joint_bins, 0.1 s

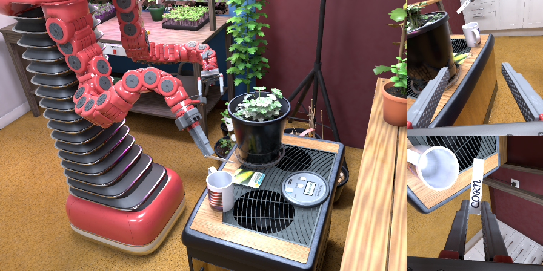R joints 0 8 31 32 -135 34 -42, 647 -292 793, 61 -28 -74, 69 -28 67, 17. L joints 24 0 28 24 -48 29 -92, 456 162 737, 40 -89 -23, -92 -39 -10, 80. Torso joints 523. Camera 1084 -1147 1499, -38 74 -56, 91 41 -8

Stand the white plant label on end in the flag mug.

123 128 129 127 125 128 114 39 128 128 128 128 128 128 128 255 128
